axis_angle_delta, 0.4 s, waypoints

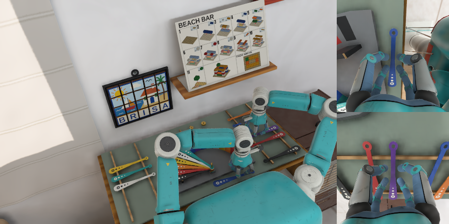R 450 -309 48, 0 0 -100, 71 -70 0, 33, tips 0 -23 123, 23 0 123, 0 23 123, -23 0 123. L 281 -116 44, 1 -3 -100, -74 -67 2, 26, tips 0 20 123, 20 0 123, 0 -20 123, -20 0 123. Base. Camera -361 352 1061, 73 -21 -64, -36 -93 -11

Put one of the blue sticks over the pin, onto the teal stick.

right position: 0.0 0.0 0.0; thumb: 0.0 0.0 0.0; index: 0.0 0.0 0.0; middle: 0.0 0.0 0.0; ring: -0.1 0.0 0.0
left position: 0.0 0.1 -2.1; rotation: 0.60 0.01 -0.80 2.1; gripper: 2.7; thumb: 0.0 -0.1 0.0; index: 0.0 0.0 0.0; middle: 0.0 0.0 0.0; ring: 0.0 0.0 0.0
base: 0.0 0.0 0.0
